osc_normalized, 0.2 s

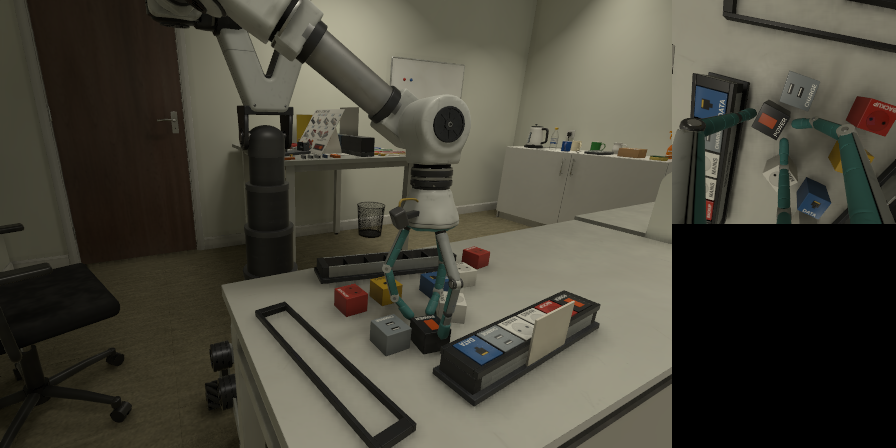R 588 85 38, 7 -1 -100, -98 17 -7, 50, tips 0 -54 199, 17 10 199, -17 10 200. Camera 964 -264 337, -85 43 -29, 44 90 2

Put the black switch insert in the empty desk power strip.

[0.010, -0.005, 0.008, -0.001, 0.018, 0.001, 0.43, 0.000, 0.000, 0.000, 0.000, 0.000, 0.000, 0.000, 0.000, 0.000]
